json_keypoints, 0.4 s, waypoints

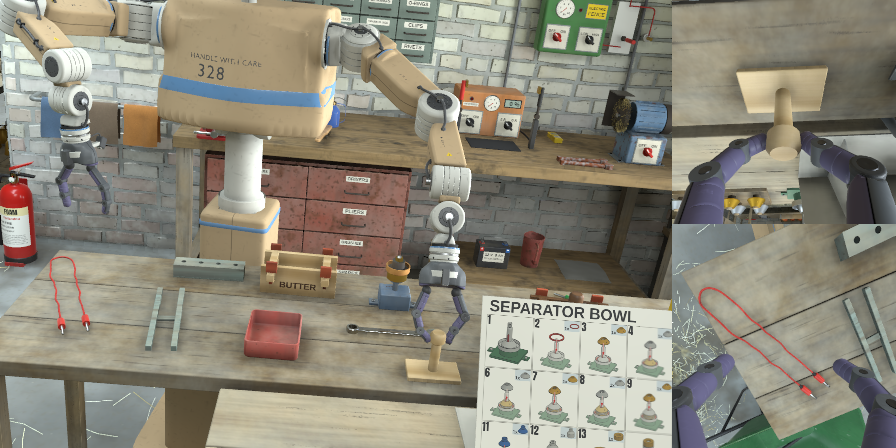R 370 -260 201, 0 10 -100, 29 95 9, 93, tips 0 -55 146, 0 55 146. L 518 542 89, 43 6 -90, -14 99 0, 25, tips 0 21 145, 0 -21 146. Base. Camera 1764 449 812, -92 -10 -38, -14 99 9
{"right": {"points": [370.4, -272.0, 320.0, 353.6, -314.3, 195.4, 386.2, -206.3, 205.8], "thumb": [0.0, -55.2, 145.8], "index": [0.0, 54.7, 146.1]}, "left": {"points": [465.8, 534.3, 197.1, 514.5, 563.9, 89.1, 520.8, 519.3, 89.1], "thumb": [0.0, 20.8, 145.4], "index": [0.0, -20.9, 146.2]}, "base": [0.0, 0.0, 0.000]}

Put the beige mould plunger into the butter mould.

{"right": {"points": [370.2, -271.6, 320.2, 353.5, -314.0, 195.5, 386.0, -205.9, 206.0], "thumb": [0.0, -55.8, 145.7], "index": [0.0, 54.8, 146.0]}, "left": {"points": [455.6, 510.8, 258.0, 497.4, 529.4, 146.0, 490.4, 500.4, 142.7], "thumb": [0.0, -3.5, 134.5], "index": [0.0, 13.3, 129.2]}}
